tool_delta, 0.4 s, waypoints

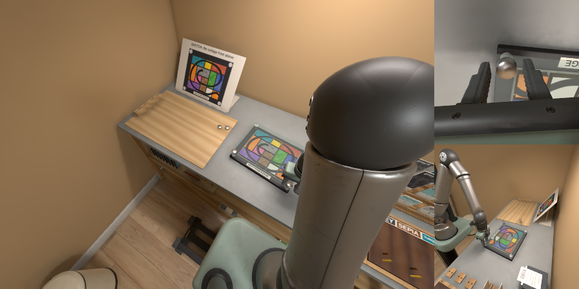R 297 633 241, 0 100 1, -90 0 44, 39. Base. Camera 690, 0 82 57, 100 0 0

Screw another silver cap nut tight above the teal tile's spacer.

R500500488500500501500 B500501500
